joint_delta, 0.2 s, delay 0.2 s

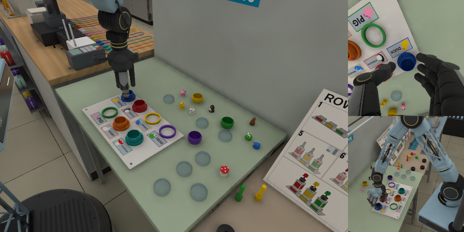R joints -9 32 14 127 -16 21 -39, 536 183 66, 1 3 -100, 27 96 3, 56, tips 0 -39 176, 30 33 177, 0 40 178, -30 36 177. Torso joints 531. Base. Camera 381 -567 548, 35 67 -65, 90 -44 2

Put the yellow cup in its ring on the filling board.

R538508487425541562526518t500490500i500513501m500508500r500511501 B500500500
